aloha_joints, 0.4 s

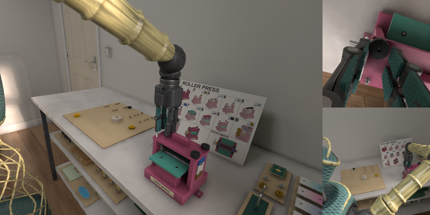R joints 127 40 35 89 -58 -65 -3, 824 -357 171, 0 0 -100, 51 -86 0, 30. Torso joints 617. Base. Camera 634 -857 442, 30 89 -35, 95 -29 7
[2.215, 0.691, 0.607, 1.548, -1.020, -1.128, -0.047, 0.27, 0.617, 0.000, 0.000, 0.000]

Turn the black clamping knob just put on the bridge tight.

[2.161, 0.626, 0.641, 1.450, -0.985, -1.143, -0.066, 0.26, 0.617, 0.000, 0.000, -0.001]
